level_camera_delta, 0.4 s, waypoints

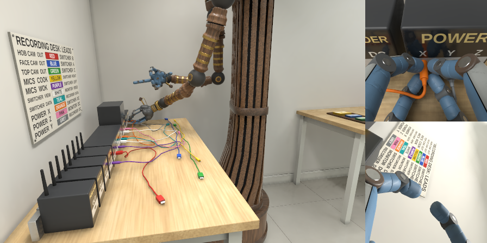R -222 79 1543, -32 -7 -95, -18 -98 13, 26, tips 0 -23 163, 146 0 158, 0 23 163, -146 0 158. L -399 392 1596, -89 44 -11, -40 -64 66, 16, tips 0 17 178, 18 0 177, -1 -19 178, -16 0 176. Base. Camera 436, -1 25 97, 100 3 0

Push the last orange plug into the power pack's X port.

R499500500500500500501t500499499i500500500m500500500r501500500 L501500501500500500513t500507501i506500502m502494501r489500504 B500500500
